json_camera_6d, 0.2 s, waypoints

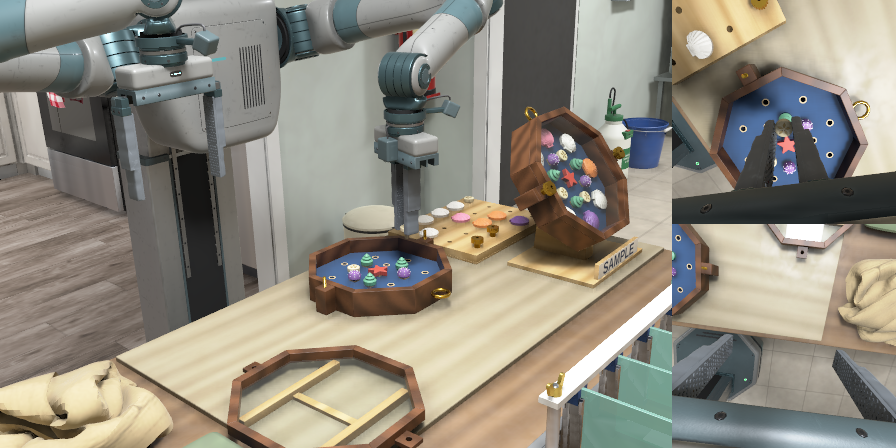R -225 -64 1085, 5 94 34, -69 28 -66, 128. L 122 1 1313, 5 94 35, 47 29 -84, 20. Base. Camera 566, -5 -94 -34
{"right": {"position": [-0.225, -0.064, 1.085], "rotation": [0.718, 0.208, -0.665, -0.695, 0.277, -0.664], "gripper": 0.128}, "left": {"position": [0.122, 0.001, 1.313], "rotation": [0.883, -0.202, 0.423, 0.467, 0.291, -0.835], "gripper": 0.020}, "base": [0.000, 0.000, 0.000]}

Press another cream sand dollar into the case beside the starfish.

{"right": {"position": [-0.225, -0.064, 1.085], "rotation": [0.718, 0.209, -0.664, -0.695, 0.278, -0.663], "gripper": 0.128}, "left": {"position": [0.096, 0.038, 1.269], "rotation": [0.905, -0.184, 0.384, 0.423, 0.291, -0.858], "gripper": 0.011}, "base": [0.000, 0.000, 0.000]}
